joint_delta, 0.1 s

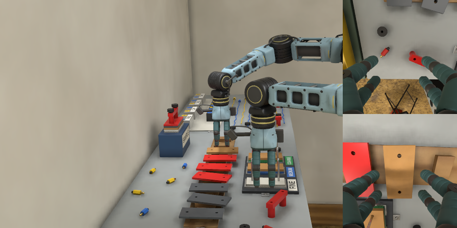R joints 93 31 -109 79 -84 74 -46, 543 -161 68, 0 0 -100, 5 -100 0, 61, tips 19 -38 131, 19 39 131, -19 39 131, -19 -38 131. L joints 65 86 -67 120 -92 89 -56, 385 364 133, 0 0 -100, 1 -100 0, 65, tips 19 40 131, 19 -41 131, -19 -41 131, -19 40 131. Torso joints 739. Base. Camera 366 1543 596, 20 -95 -24, -98 -19 -6

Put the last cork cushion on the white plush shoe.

R469488491480484471497501t500500500i500501500m500501500r500500500 Lt500500500i500500500m500500500r500501500
